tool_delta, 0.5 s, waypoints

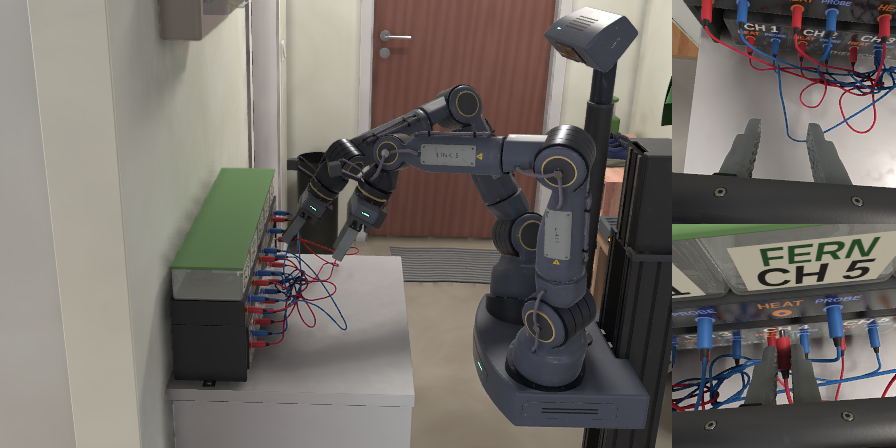R -99 715 1802, -57 82 2, 4 0 100, 11. L 16 643 1552, -45 89 2, 3 0 100, 40. Base. Camera 858, 1 36 93, 100 -1 0

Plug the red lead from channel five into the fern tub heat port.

R506501503500500500489 L500500499
